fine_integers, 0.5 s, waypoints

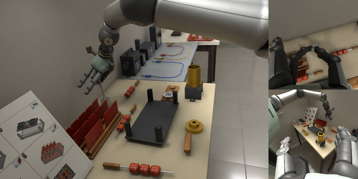R 365 -245 314, 22 96 -17, 97 -22 2, 126, tips 0 -75 145, 23 74 147, 0 74 147, -23 74 147. L 767 289 137, 48 3 -88, 6 -100 0, 2, tips 0 10 143, 23 -90 139, 0 -9 146, -23 -91 139. Base. Camera 28 764 515, 66 -60 -46, -71 -69 -12
36516,-24489,31353,-14996,-12214,-12933,12610,0,-7530,14509,2303,7362,14674,0,7362,14674,-2303,7362,14674,76747,28931,13747,-30244,-914,-7793,165,0,1027,14321,2303,-9008,13933,0,-908,14626,-2303,-9078,13866,0,0,0

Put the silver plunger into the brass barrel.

36449,-24501,31365,-14995,-12226,-12943,12610,0,-7528,14510,2303,7360,14675,0,7360,14675,-2303,7360,14675,70124,21763,19824,-30443,1013,-7754,0,0,-2406,11933,2303,-8501,14180,0,4054,9907,-2303,-8418,14228,-2,-4,0
